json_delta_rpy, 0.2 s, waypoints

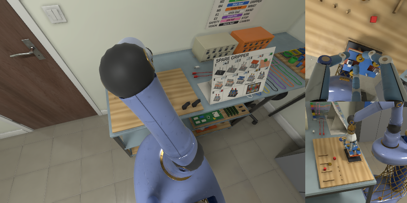R 442 47 137, 0 -1 -100, -16 -99 1, 37, tips 0 -26 147, 23 13 147, -23 13 147. Base. Head -15 57. Camera 7 133 729, 52 -14 -84, -27 -96 0

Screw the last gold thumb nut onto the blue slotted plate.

{"arm": {"position": {"x": 20.8, "y": 3.8, "z": -0.2}, "rotation": {"roll": 0.4, "pitch": -0.2, "yaw": 19.0}, "index": {"index_x": 0.1, "index_y": 0.1, "index_z": 0.0}, "middle": {"middle_x": -0.1, "middle_y": 0.0, "middle_z": -0.1}}, "base": {"forward": -0.1, "left": 0.0, "turn_left": 0.0}}
